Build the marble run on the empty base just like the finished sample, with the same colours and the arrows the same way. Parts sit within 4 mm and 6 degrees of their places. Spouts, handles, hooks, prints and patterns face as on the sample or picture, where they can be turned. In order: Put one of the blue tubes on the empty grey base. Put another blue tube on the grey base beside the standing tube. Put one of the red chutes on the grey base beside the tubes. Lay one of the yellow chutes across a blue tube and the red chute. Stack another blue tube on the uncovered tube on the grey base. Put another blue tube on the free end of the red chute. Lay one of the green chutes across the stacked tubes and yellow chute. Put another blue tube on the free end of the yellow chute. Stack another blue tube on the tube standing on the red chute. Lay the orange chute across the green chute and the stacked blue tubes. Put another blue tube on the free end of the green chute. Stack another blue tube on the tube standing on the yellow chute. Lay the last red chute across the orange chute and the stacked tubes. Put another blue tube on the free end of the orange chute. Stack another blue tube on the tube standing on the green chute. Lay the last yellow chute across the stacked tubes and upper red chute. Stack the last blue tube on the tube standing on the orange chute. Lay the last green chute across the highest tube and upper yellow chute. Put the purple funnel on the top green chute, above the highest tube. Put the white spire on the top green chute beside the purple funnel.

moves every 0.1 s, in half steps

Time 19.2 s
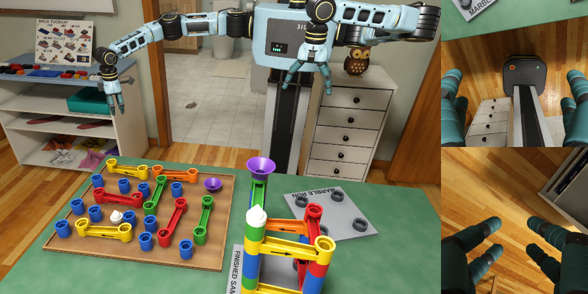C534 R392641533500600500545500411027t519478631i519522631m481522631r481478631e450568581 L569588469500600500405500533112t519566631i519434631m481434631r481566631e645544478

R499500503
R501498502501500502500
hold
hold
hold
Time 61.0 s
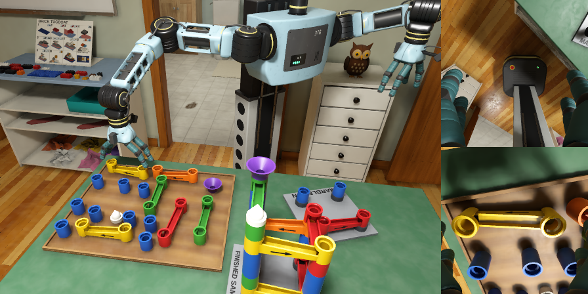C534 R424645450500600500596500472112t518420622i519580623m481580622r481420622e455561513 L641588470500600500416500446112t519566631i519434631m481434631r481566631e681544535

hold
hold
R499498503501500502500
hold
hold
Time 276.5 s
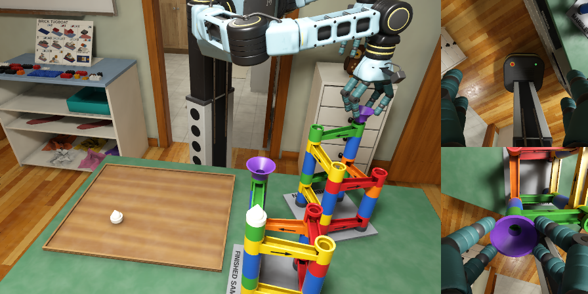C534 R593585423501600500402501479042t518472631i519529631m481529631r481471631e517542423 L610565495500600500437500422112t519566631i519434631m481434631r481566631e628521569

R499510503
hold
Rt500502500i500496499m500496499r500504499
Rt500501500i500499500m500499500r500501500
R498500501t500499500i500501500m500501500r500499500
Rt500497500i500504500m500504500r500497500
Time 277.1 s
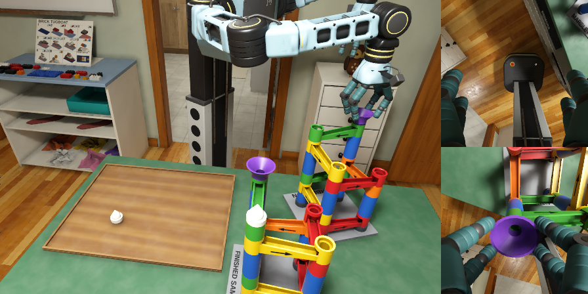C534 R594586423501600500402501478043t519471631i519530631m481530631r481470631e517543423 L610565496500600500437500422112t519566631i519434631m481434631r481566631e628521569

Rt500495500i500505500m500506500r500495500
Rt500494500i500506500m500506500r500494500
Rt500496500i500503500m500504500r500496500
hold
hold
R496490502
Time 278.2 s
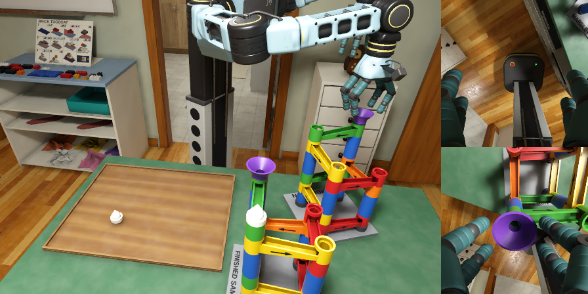C534 R594583423501600500402501478054t519465631i519535631m481535631r481465631e517542423 L610565496500600500437500422112t519566631i519434631m481434631r481566631e628521569

hold
Rt500506500i500494500m500494500r500506500
Rt500512500i500488500m500488500r500512500
Rt500512500i500488500m500488500r500512500
Rt500505500i500495500m500495500r500505500
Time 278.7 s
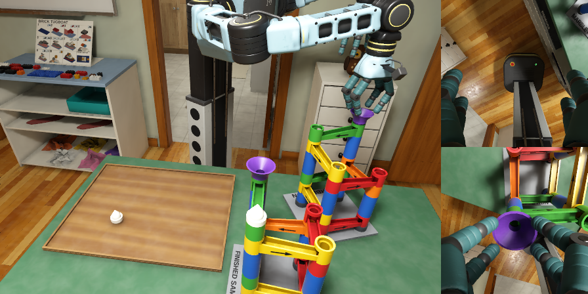C534 R594583423501600500402501478033t519476631i519525631m481526631r481475631e518541423 L610565496500600500437500422112t519566631i519434631m481434631r481566631e628521569

Rt500504499i500493498m500493498r500507498
Rt500503500i500496500m500495500r500504500
Rt500503499i500495499m500495499r500505499
Rt500504499i500494499m500494499r500506499
Rt500501500i500498500m500499500r500502500
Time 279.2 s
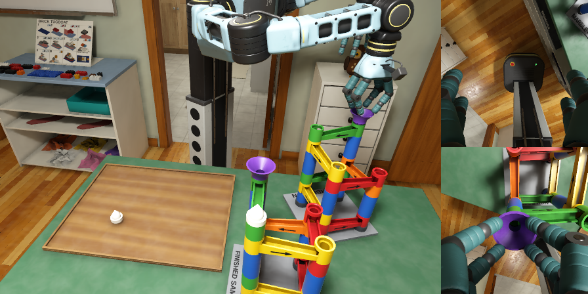C534 R594583423501600500402501478022t519480630i519519630m481519630r481481630e518541423 L610565496500600500437500422112t519566631i519434631m481434631r481566631e628521569

R496504502t500503500i500495499m500495499r500505499
R498508501t500499501i500502501m500502501r500498501
R498514501
R498516501
R498520501i500503501
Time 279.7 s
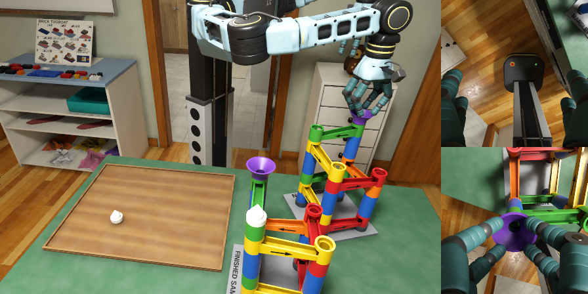C534 R594584423501600500402501478022t519480631i519518631m481519630r481481631e517542423 L610565496500600500437500422112t519566631i519434631m481434631r481566631e628521569

R498522501m500503501r500498501
R498522501i500503501r500497501
R498522501
R499522498501500502500i500504501m500504501
Rr500497501
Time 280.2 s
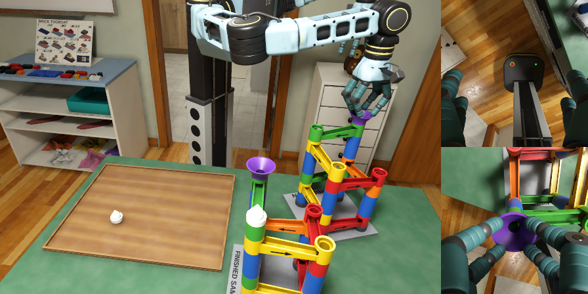C534 R593585423501600499402501478022t519480631i519519630m481519630r481481631e518542423 L610565496500600500437500422112t519566631i519434631m481434631r481566631e628521569

R499512498i500505502m500505502
R497502499t500499501r500496501
R497500499i500505502m500505502
Rt500498501i500505502m500505502r500495501
Ri500505501
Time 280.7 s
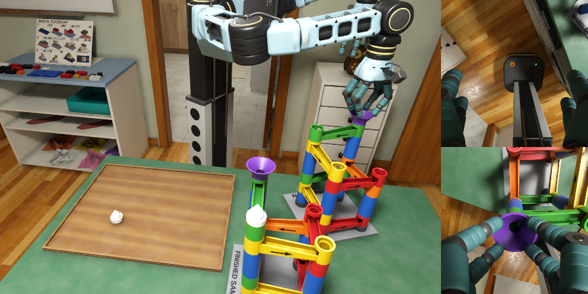C534 R594584423500600500402500478025t519480631i519521631m481521631r481478631e518542424 L610566496500600500437500422112t519566631i519434631m481434631r481566631e628521569

hold
Rr500501500
Rr500502500
R496496502t500494500i500503500m500508501r500498500
R496482502i500501499m500509500
R484468499m500509500
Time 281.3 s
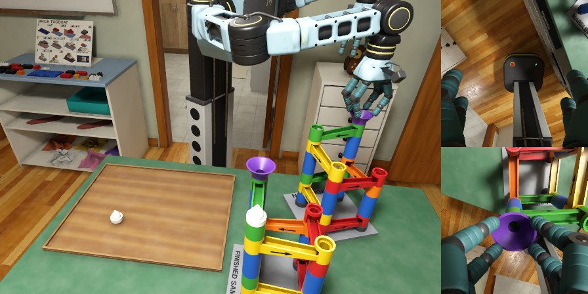C534 R593584423500600500402500478034t519475632i519525632m481526632r481476632e518542423 L610565496500600500437500422112t519566631i519434631m481434631r481566631e628521569

R462458497t500499499m500501499
R431468493t500501499m500497499
R400490488
R376512482t500501500
R362528481
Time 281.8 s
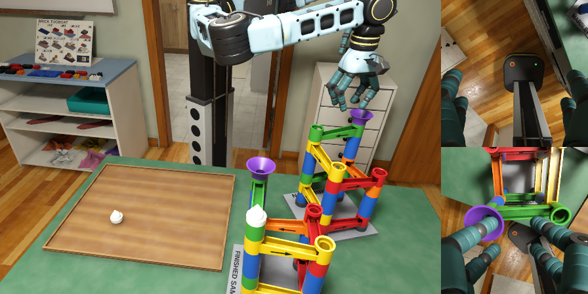C534 R580579421501600499402501478034t519474631i519525631m481526631r481475632e505541419 L610565496500600500437500422112t519566631i519434631m481434631r481566631e628521569

R357534479m500499500
R355536480
R356540482
R359546483
R359552483
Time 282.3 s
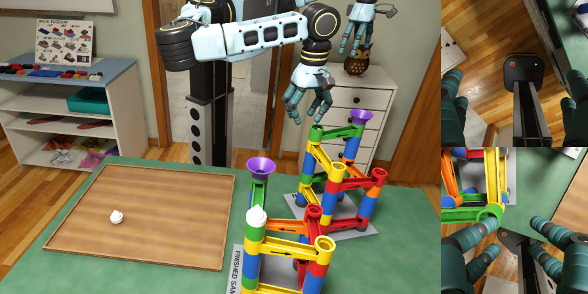C534 R552587416501600499402501478034t519475631i519525631m481525631r481475632e476544418 L610565495500600500437500422112t519566631i519434631m481434631r481566631e628521569

R361558483
R363560482501502502500
R366562483
R367562482
R367562482
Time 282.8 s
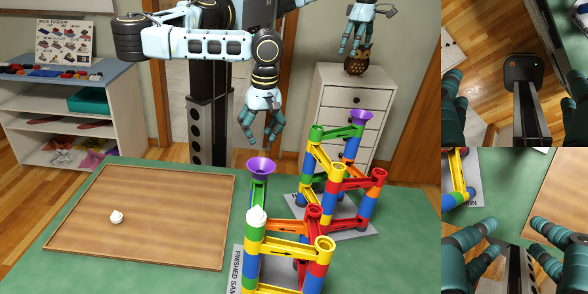C534 R525599412501600500402501479034t519475631i519525631m481525631r481475632e450542429 L610565495500600500437500422112t519566631i519434631m481434631r481566631e628521569

R367562482
R367562482e426474574
R367562482
R367562482
R366562483
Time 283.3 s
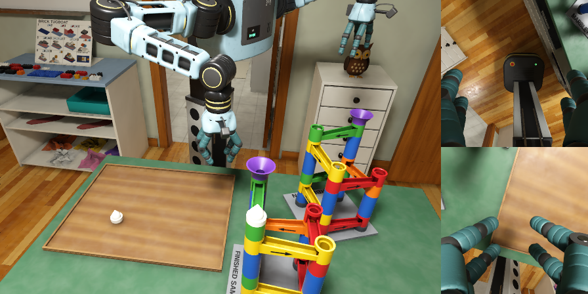C534 R498612408501600500402501479034t519475631i519525631m481525631r481475632e434536444 L610565495500600500437500422112t519566631i519434631m481434631r481566631e628521569

R366562483
R366562483
R367562482e478490540
R367562482e482498534
R367562482
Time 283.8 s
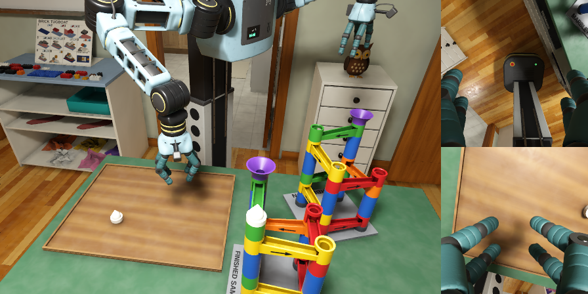C534 R472625403501600500402501479034t519475631i519525631m481525631r481475632e428532454 L610565495500600500437500422112t519566631i519434631m481434631r481566631e628521569

R368560484
R370560483
R376556485
R384552485
R397546488e500522496
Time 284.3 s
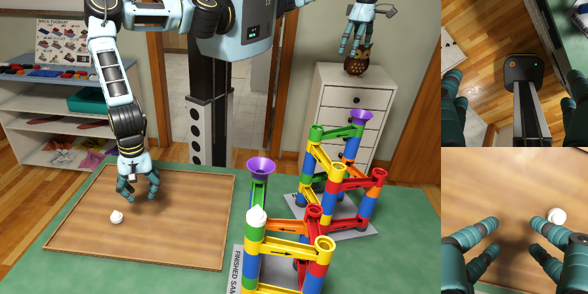C534 R446638400501600501402501479034t519475631i519525631m481525631r481475632e427534456 L610565495500600500437500422112t519566631i519434631m481434631r481566631e628521569

R410540487e501526493
R426536491e501528493
R440530493
R453524495498502501500
R467516497
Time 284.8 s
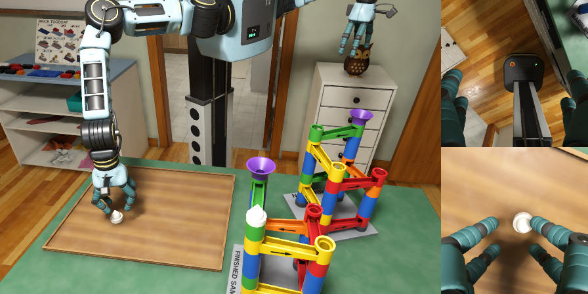C534 R431645397501600500402501480034t519475631i519525631m481525631r481475632e427539454 L610565495500600500437500422112t519566631i519434631m481434631r481566631e628521569

R479510499
R489504501
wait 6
R502498504
hold
hold
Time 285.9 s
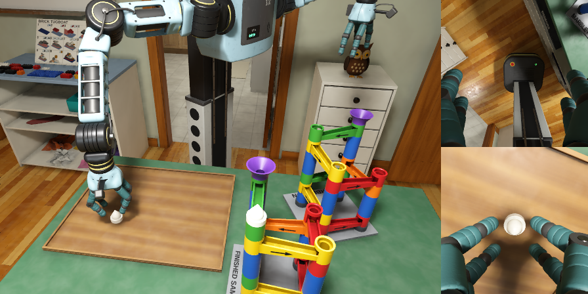C534 R429647397501600500402501480034t519475631i519525631m481525631r481475632e427540454 L610565495500600500437500422112t519566631i519434631m481434631r481566631e628521569

hold
R499502507
R498506510
R497518511
R497528508501500502500
R498538505
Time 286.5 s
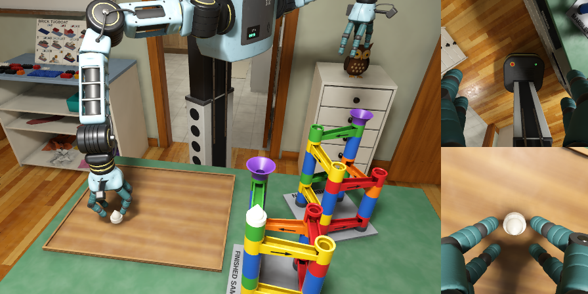C534 R429649398501600500402501480034t519475631i519525631m481525631r481475632e428540453 L610565495500600500437500422112t519566631i519434631m481434631r481566631e628521569

R500542504
R499540503
R501534502t500506500i500494500m500494500r500507499
R499524503t500512500i500488500m500488500r500513499
R499516503498500501500t500512500i500488500m500488500r500513500
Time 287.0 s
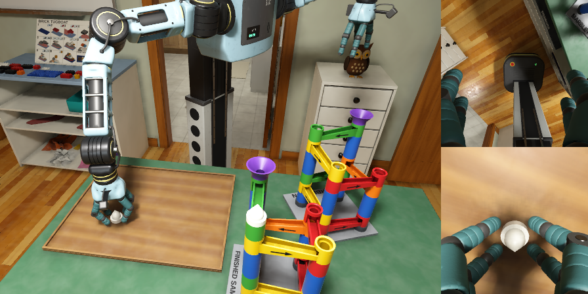C534 R429657398500600500402500480025t519480631i519521631m481521631r481480631e430544448 L610565495500600500437500422112t519566631i519434631m481434631r481566631e628521569

Rt500506500i500494500m500494500r500505500
Rt500503499i500494498m500494498r500506498
Rt500506497i500488495m500489495r500512495
Rt500510495i500483492m500483492r500517492
Rm500485493
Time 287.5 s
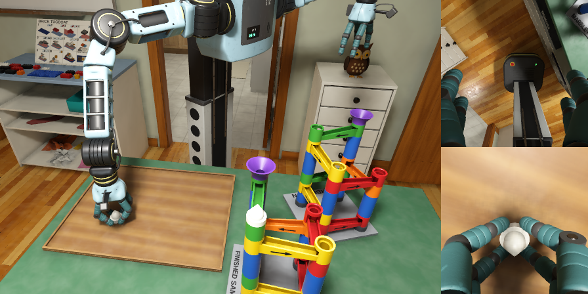C534 R428658398500600500402500480009t519488630i519513630m481513630r481487630e431544448 L610565495500600500437500422112t519566631i519434631m481434631r481566631e628521569

Ri500486494m500486494
hold
hold
R502486504
R504472503
R509448504
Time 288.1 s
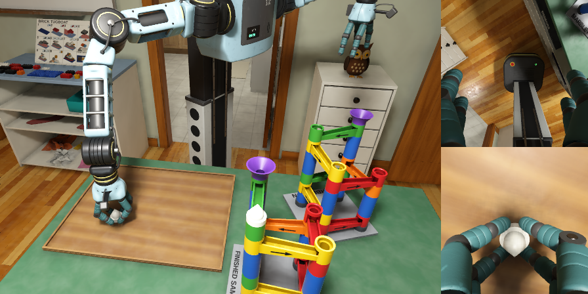C534 R429657398500600500402500480008t519488629i519513630m481512630r481488630e430543449 L610565495500600500437500422112t519566631i519434631m481434631r481566631e628521569

R518426504e478464540
R538404508e475456549
R561394509499500498500
R588400513
R612412517
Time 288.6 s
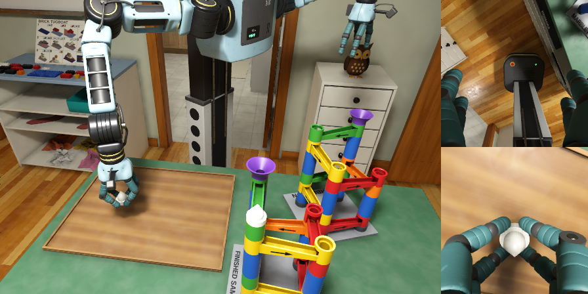C534 R437640399500600499402500480008t519488629i519512630m481512630r481488630e426535457 L610565495500600500437500422112t519566631i519434631m481434631r481566631e628521569

R626426519
R634432521502498499500e504482498
R634436521
R635436523
R634438521
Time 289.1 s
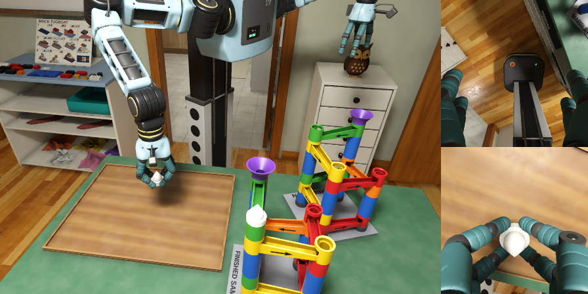C534 R463626403500600500402500479008t519488629i519512630m481512630r481488630e427530457 L610565495500600500437500422112t519566631i519434631m481434631r481566631e628521569

R635438523
R634438521
R634436521t499507498
R634436521e533530441
R634436521e541534434
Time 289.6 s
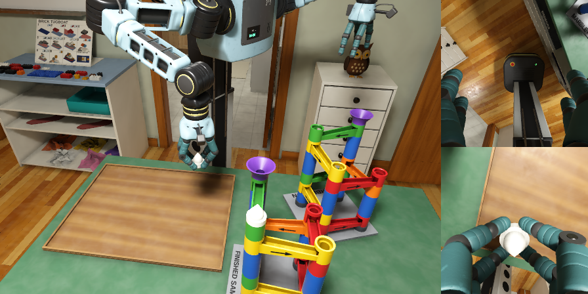C534 R490613406500600500402500479008t519488630i519512630m481512630r481488630e431532448 L610565495500600500437500422112t519566631i519434631m481434631r481566631e628521569

R634436521
R634438521
R634438521
R634436521
R633436522
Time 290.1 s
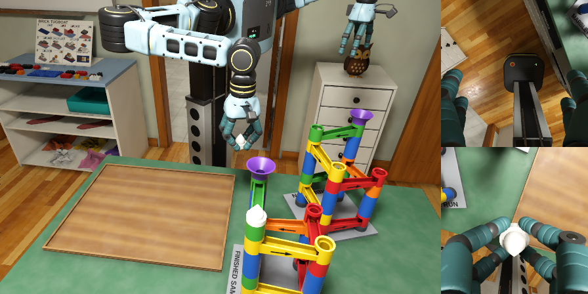C534 R517601410500600500402500479008t519488630i519512630m481512630r481488630e444540433 L610565495500600500437500422112t519566631i519434631m481434631r481566631e628521569

R633436522e612530425
R633438522e624524434
R630438521499498498500e626512444
R621444521e624510457
R611448520
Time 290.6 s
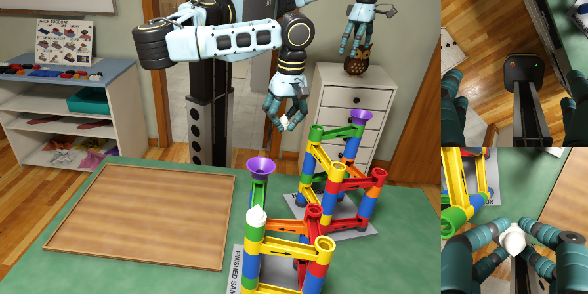C534 R544589414500600500402500479008t519488630i519512630m481512630r481488630e468545420 L610565495500600500437500422112t519566631i519434631m481434631r481566631e628521569

R597454518
R582460516i501487494m501487495r501515493
R567468513
R555474510
R540480509
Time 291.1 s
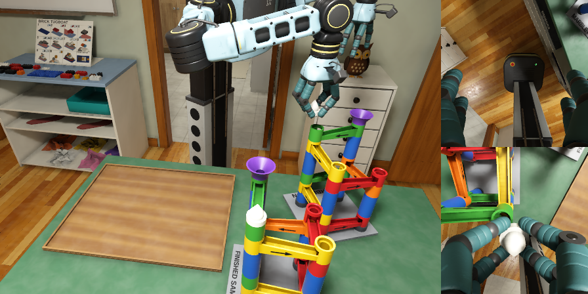C534 R560581416500600500402500479008t519488630i519512630m481512630r481488630e486545417 L610565495500600500437500422112t519566631i519434631m481434631r481566631e628521569

R528486506
R516492505
hold
hold
hold
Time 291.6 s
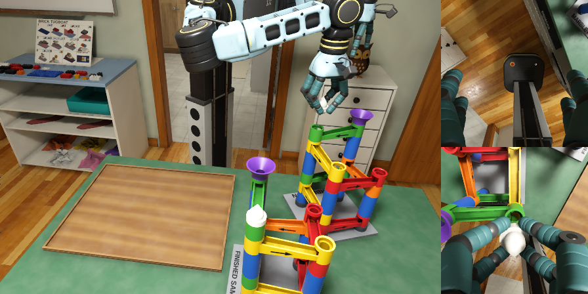C534 R564580417501600500402501479007t519488630i519512630m481512630r481488630e490544417 L610565495500600500437500422112t519566631i519434631m481434631r481566631e628521569

Rt500508497i500486494m500486494
hold
hold
hold
R496498502
hold
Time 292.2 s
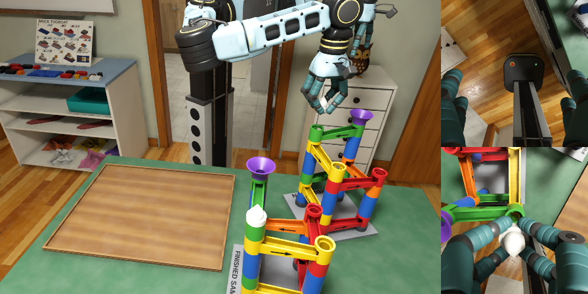C534 R564580417501600500402501479005t520490629i519511629m481511630r481488630e490544417 L610565495500600500437500422112t519566631i519434631m481434631r481566631e628521569

hold
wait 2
R499506503
R499514503
R498528501
R500538500499500503500
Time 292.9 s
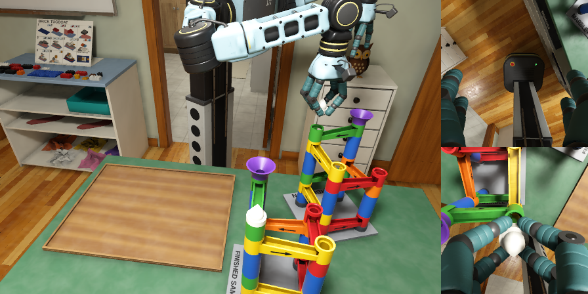C534 R564582416501600500402501479004t520490629i519511629m481511630r481488630e489545417 L610565495500600500437500422112t519566631i519434631m481434631r481566631e628521569

R500544500
R501542502
R499534503
R497528504
R496522502
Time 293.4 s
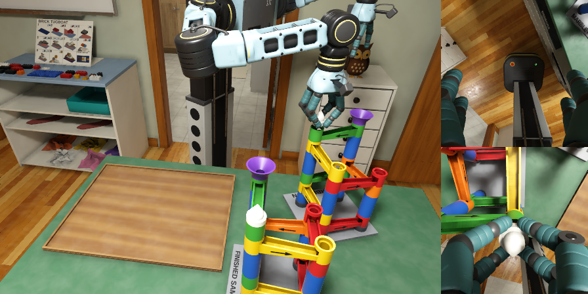C534 R564590416499600500402499479004t520490629i519511629m481511629r481488630e489548417 L610565495500600500437500422112t519566631i519434631m481434631r481566631e628521569

R498520501
R498518501
R499518503
R499520503
R498520501
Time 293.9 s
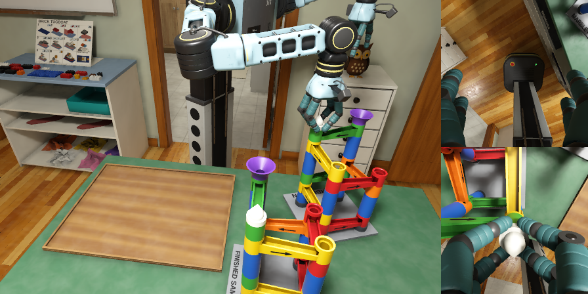C534 R564593416500600499402500479004t520490629i519511629m481510629r481489629e488549417 L610565496500600500437500422112t519566631i519434631m481434631r481566631e628521569

hold
hold
R500510500
R500504500
hold
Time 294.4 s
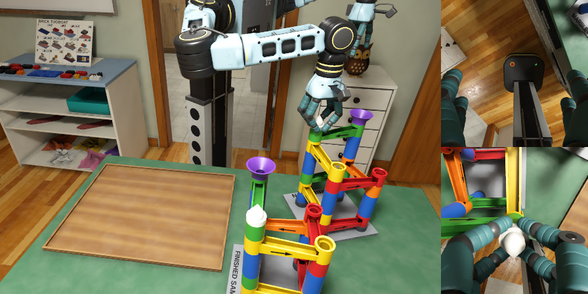C534 R564593416500600499402500479004t520490629i519511629m481510629r481489629e489549417 L610565496500600500437500422112t519566631i519434631m481434631r481566631e628521569

R498504501
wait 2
R498504501t499503498i500490496m500491496r500511496
R498502501t499495500i500501499m500501499r500500499
Rt499485502i500513502m500513502r500488502
Rt499483502i500517502m500517502r500484502
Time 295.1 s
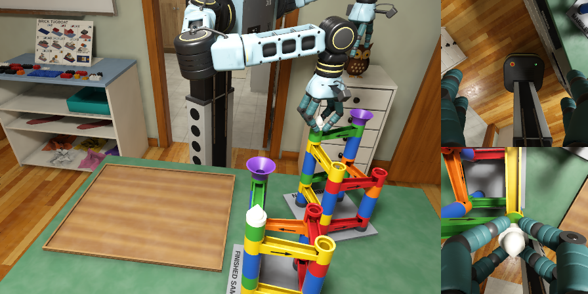C534 R564593416500600500402500479012t520485629i519513629m481513629r481486629e489549417 L610565496500600500437500422112t519566631i519434631m481434631r481566631e628521569

R499498503t499484502i500518502m500518502r500483502
R499494503t499494501i500508501m500508501r500492501
R499484503t500493500i500509500m500509500r500491500
R497474504t500495500
R496454502t500491500i500510500m500510500r500490500
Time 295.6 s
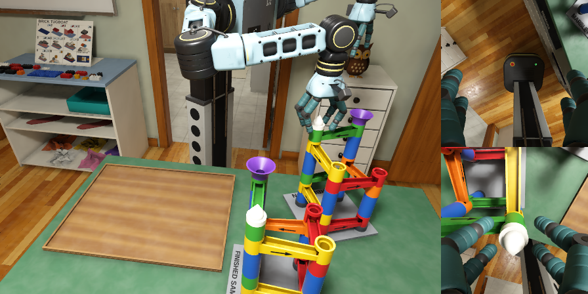C534 R564591416500600500402500479046t519468631i519531631m481531631r481469631e489548417 L610565495500600500437500422112t519566631i519434631m481434631r481566631e628521569

R488438504
R462430508500502500500
R429434514500506500500
R396460517500508500500
R378486520500510500500
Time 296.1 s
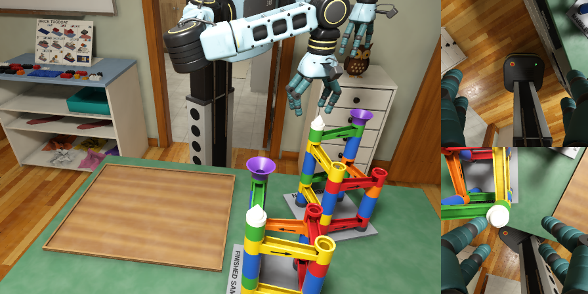C534 R555580417500600499402500481060t519462631i519538631m481538631r481462631e481544417 L610565495500600500437500422112t519566631i519434631m481434631r481566631e628521569

R371514521501510502500
R376530521501510502500
R387536520501510502500
R397536519501508502500
R410532517501508502500
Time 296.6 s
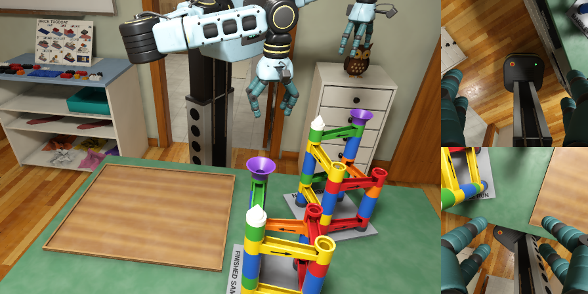C534 R532584421501600499401500487060t519462631i519538631m481538631r481462631e456542425 L610565495500600500437500422112t519566631i519434631m481434631r481566631e628521569

R422530515
R437524512501506502500
R449520510
R464512509
R475508508
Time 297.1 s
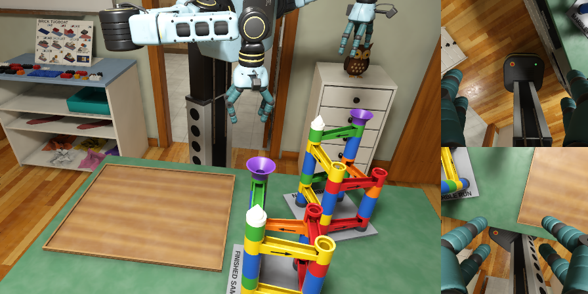C534 R519589423500600499400500491060t519462631i519538631m481538631r481462631e444539433 L610565495500600500437500422112t519566631i519434631m481434631r481566631e628521569

R485504506
hold
hold
hold
hold
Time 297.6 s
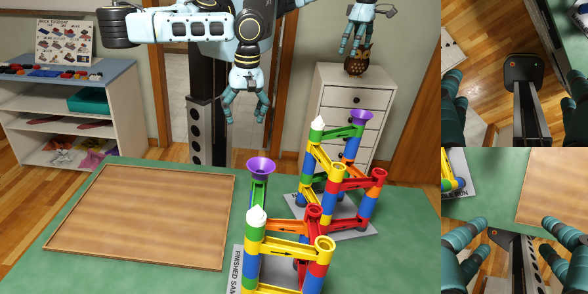C534 R517590423500600500400500491060t519462631i519538631m481538631r481462631e442538435 L610565495500600500437500422112t519566631i519434631m481434631r481566631e628521569

hold
hold
hold
hold
hold
